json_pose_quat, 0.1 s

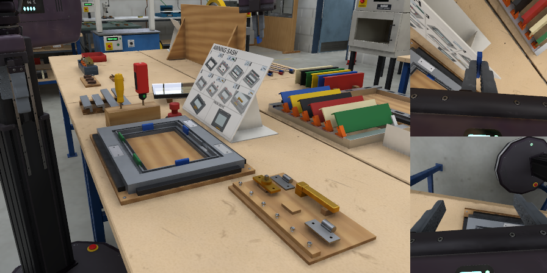R 377 -243 268, 0 0 -100, -96 26 0, 110. L 514 519 331, 8 8 -99, 97 20 10, 6. Base. Camera 1044 -577 452, -52 77 -37, 83 56 0
{"right": {"position": [0.377, -0.243, 0.268], "rotation": [0.000, 0.607, -0.795, 0.000], "gripper": 0.110}, "left": {"position": [0.514, 0.519, 0.331], "rotation": [0.007, 0.628, 0.776, 0.056], "gripper": 0.006}, "base": [0.000, 0.000, 0.000]}

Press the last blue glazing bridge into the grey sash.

{"right": {"position": [0.377, -0.243, 0.267]}, "left": {"position": [0.513, 0.463, 0.321], "rotation": [0.003, 0.576, 0.816, 0.042], "gripper": 0.000}}
